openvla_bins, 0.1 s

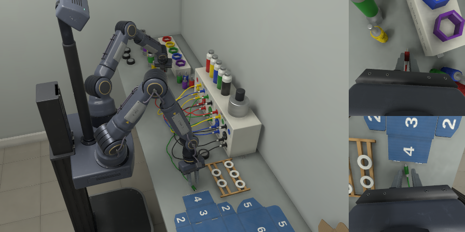R 88 303 1576, 11 89 45, -90 28 -34, 24. L -64 -305 2279, 6 37 93, 99 9 -10, 12. Base. Camera 1301, 0 -76 -65

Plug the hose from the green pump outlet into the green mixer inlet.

128 128 128 128 128 128 56 133 126 113 128 139 138 1 128 128 128
